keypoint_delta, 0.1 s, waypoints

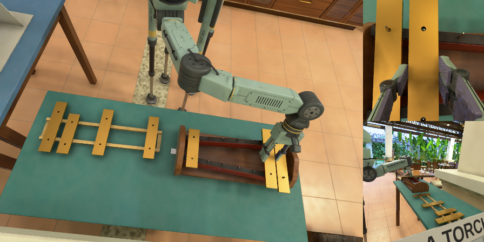R 440 711 187, -4 91 -41, -100 0 10, 44. Base. Camera 1592, 12 91 40, 99 -13 0

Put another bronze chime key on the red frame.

R500505501490499501511499498 B500500500
